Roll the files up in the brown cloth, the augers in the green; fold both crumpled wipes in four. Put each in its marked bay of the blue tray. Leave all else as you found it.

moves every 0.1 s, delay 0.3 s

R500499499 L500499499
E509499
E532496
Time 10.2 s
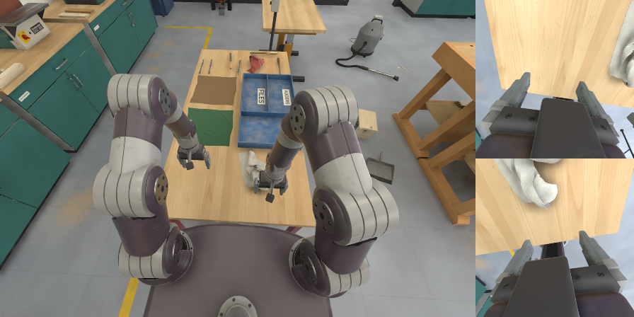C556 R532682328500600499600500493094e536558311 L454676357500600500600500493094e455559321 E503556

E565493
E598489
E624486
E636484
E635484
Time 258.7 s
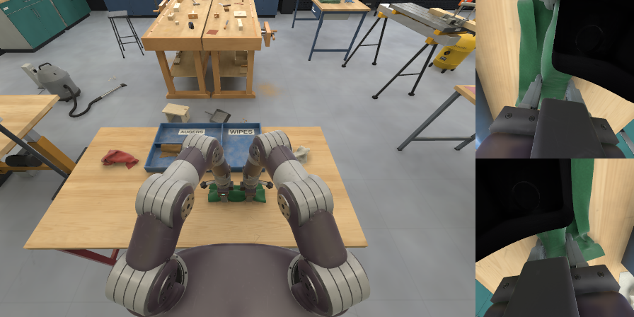C552 R514719358500600500500500600042e522597333 L483719360500600500499500400048e475598332 E500552

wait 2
R500498499 L500498499
R500495499 L500495499
R500491499 L500492499
R500489499 L500489499
R500489498 L500488499
R500488499 L500489499
R500489499 L500489499
R500489499 L500489499
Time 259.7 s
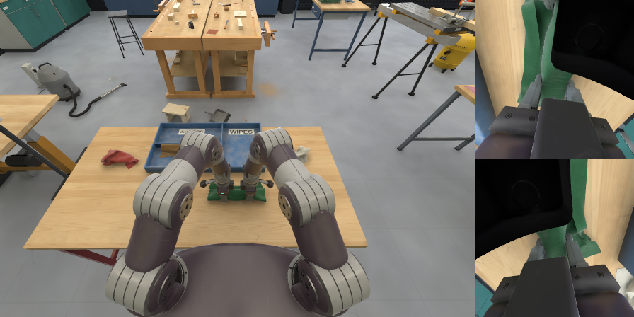C552 R514716358500600501500499600042e523594332 L482716359500600501499501400048e474595331 E500552

R500491499 L500491499
R500493499 L500493499
L500495499
hold
hold
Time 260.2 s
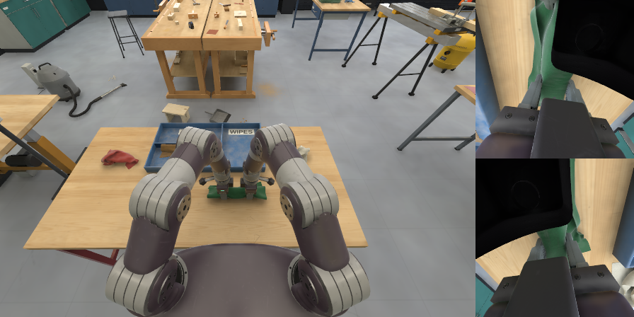C552 R514711358500600501500499600042e523590331 L482711360500600501499501400048e474590330 E500552

L500500499499499500500
hold
hold
hold
hold
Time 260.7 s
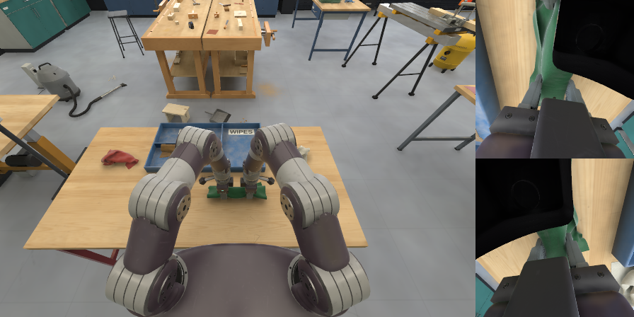C552 R514710358500600500500500600042e523589331 L482710360500600500500500400048e474590330 E500552

hold
R500493499 L500493500
R500487501 L500487501
R500481502 L500481502
R500477503 L501477503
R500475504 L501475504
R500474504 L500474504
R500474504 L500474504
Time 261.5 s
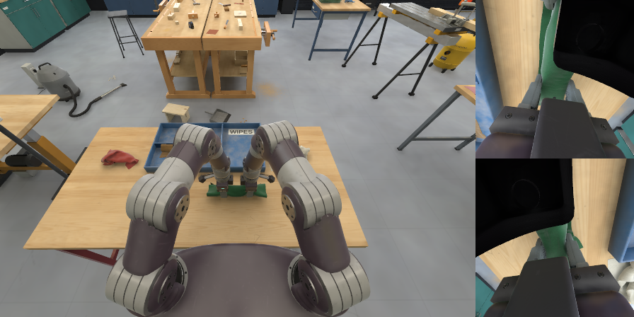C552 R514705359500600501500499600042e524585330 L482705360500600500500500400048e473586329 E500552

R500475504 L500474504
R499475504 L500474504500500500490
R500475504 L500475504500500500490
R500479503 L501480503500500500490
R500485502 L501486502
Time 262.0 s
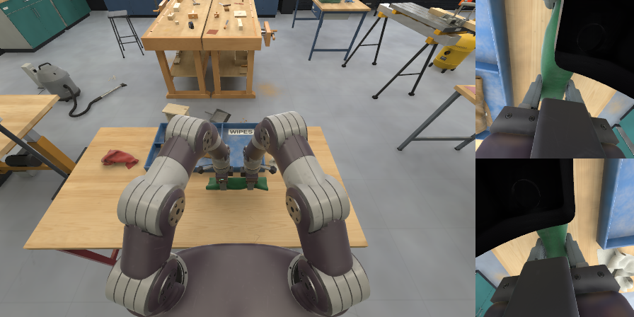C552 R515692362500600500500500600042e526576326 L482692363500600500500500400047e472577325 E500552

R499492501 L500492501
R499497500
hold
hold
hold
